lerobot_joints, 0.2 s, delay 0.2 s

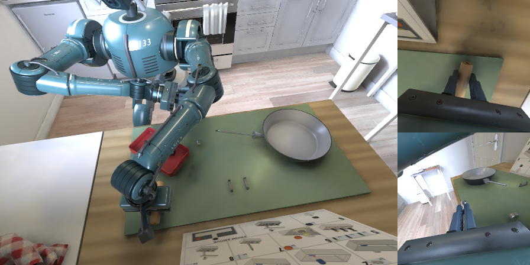R joints 101 0 -108 117 -11 -20 -72, 241 250 924, -7 96 -27, 100 8 2, 5. L joints 101 18 -108 45 108 -87 33, 627 192 866, 0 -1 -100, 14 -99 1, 26. Torso joints 257. Base. Camera 758 354 1415, -60 -11 -79, -13 99 -4
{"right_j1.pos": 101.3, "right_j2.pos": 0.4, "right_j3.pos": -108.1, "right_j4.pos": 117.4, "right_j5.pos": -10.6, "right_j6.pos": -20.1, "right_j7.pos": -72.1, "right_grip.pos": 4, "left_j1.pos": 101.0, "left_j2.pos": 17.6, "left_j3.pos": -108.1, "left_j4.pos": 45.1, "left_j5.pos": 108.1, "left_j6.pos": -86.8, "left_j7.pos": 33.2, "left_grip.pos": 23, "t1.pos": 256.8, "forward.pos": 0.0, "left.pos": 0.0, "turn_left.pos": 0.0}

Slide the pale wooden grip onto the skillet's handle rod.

{"right_j1.pos": 101.3, "right_j2.pos": 0.4, "right_j3.pos": -108.1, "right_j4.pos": 117.4, "right_j5.pos": -10.6, "right_j6.pos": -20.2, "right_j7.pos": -72.1, "right_grip.pos": 0, "left_j1.pos": 106.4, "left_j2.pos": 25.6, "left_j3.pos": -106.0, "left_j4.pos": 57.5, "left_j5.pos": 109.7, "left_j6.pos": -90.2, "left_j7.pos": 49.7, "left_grip.pos": 0, "t1.pos": 256.8, "forward.pos": 0.0, "left.pos": 0.0, "turn_left.pos": 0.0}
